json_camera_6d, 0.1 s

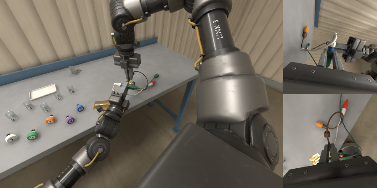R -59 -87 636, 3 67 74, 96 19 -21, 8. L -73 -35 608, 28 -79 55, -6 -58 -81, 18. Camera 487, 0 -74 -67
{"right": {"position": [-0.059, -0.087, 0.636], "rotation": [0.281, -0.715, 0.640, 0.959, 0.190, -0.209], "gripper": 0.008}, "left": {"position": [-0.073, -0.035, 0.608], "rotation": [-0.959, -0.190, 0.210, -0.063, -0.582, -0.811], "gripper": 0.018}}

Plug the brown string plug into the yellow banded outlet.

{"right": {"position": [-0.060, -0.085, 0.634], "rotation": [0.281, -0.714, 0.641, 0.959, 0.190, -0.209], "gripper": 0.000}, "left": {"position": [-0.073, -0.035, 0.608], "rotation": [-0.959, -0.190, 0.211, -0.063, -0.582, -0.811], "gripper": 0.000}}
